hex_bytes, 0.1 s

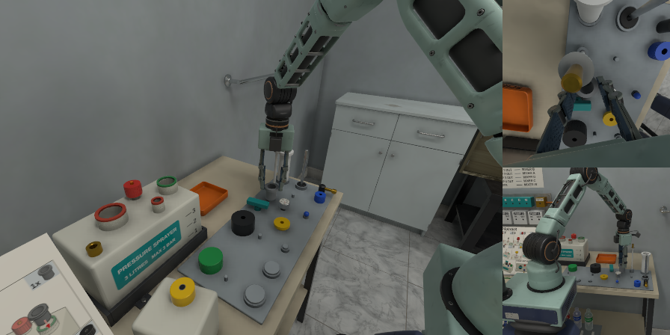R 77 398 644, 0 100 -1, 99 0 -11, 43. Base. Camera 1232, 2 47 88, 100 -3 0

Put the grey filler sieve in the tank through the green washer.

7A277672D7F3806734B9F800800800
